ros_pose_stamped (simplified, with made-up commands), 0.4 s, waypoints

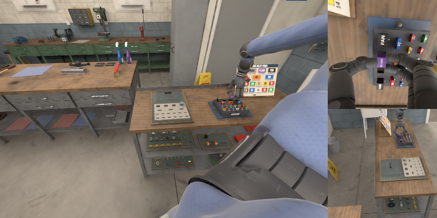R 405 -946 78, -2 1 -100, -84 54 3, 17, tips 0 -22 158, 15 17 160, -15 17 160. Base. Head -37 40. Camera 120 -62 611, 61 -46 -65, -61 -80 0
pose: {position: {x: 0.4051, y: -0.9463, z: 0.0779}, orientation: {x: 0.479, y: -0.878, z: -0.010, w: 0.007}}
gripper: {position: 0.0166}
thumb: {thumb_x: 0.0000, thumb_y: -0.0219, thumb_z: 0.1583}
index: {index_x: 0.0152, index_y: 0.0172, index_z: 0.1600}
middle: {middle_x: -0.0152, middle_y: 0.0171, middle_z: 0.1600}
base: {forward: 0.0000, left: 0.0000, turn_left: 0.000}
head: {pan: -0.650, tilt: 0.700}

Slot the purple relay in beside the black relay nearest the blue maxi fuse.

pose: {position: {x: 0.4043, y: -0.9465, z: 0.0709}, orientation: {x: 0.479, y: -0.878, z: -0.010, w: 0.007}}
gripper: {position: 0.0020}
thumb: {thumb_x: 0.0000, thumb_y: -0.0179, thumb_z: 0.1568}
index: {index_x: 0.0152, index_y: 0.0132, index_z: 0.1579}
middle: {middle_x: -0.0152, middle_y: 0.0131, middle_z: 0.1580}
head: {pan: -0.648, tilt: 0.701}
